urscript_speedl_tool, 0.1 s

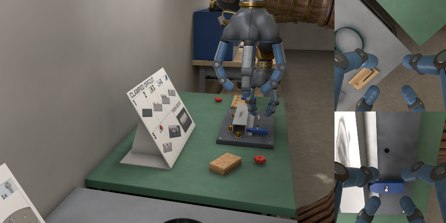R 386 469 1355, 0 100 0, 50 0 -87, 54, tips 0 -37 179, 37 0 179, 0 37 179, -37 0 179. L 190 214 800, 0 100 0, 28 0 96, 60, tips 0 40 179, 40 0 179, 0 -40 179, -39 0 179. Base. Camera 1397, 0 33 94, 100 1 0

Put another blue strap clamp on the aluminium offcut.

speedl(in_tool([0.147, -0.181, -0.026, 0.00, 0.00, 0.00]), a=5) # right
rq_move(182) # right
set_thumb([0.000, 0.000, 0.000]) # right
set_index([0.000, 0.000, 0.000]) # right
set_middle([0.000, 0.000, 0.000]) # right
set_ring([0.000, 0.000, 0.000]) # right
speedl(in_tool([0.000, 0.000, 0.000, 0.00, 0.00, 0.00]), a=5) # left
rq_move(177) # left
set_thumb([0.000, 0.000, 0.000]) # left
set_index([0.000, 0.000, 0.000]) # left
set_middle([0.000, 0.000, 0.000]) # left
set_ring([0.000, 0.000, 0.000]) # left
set_base([0.000, 0.000, 0.00])
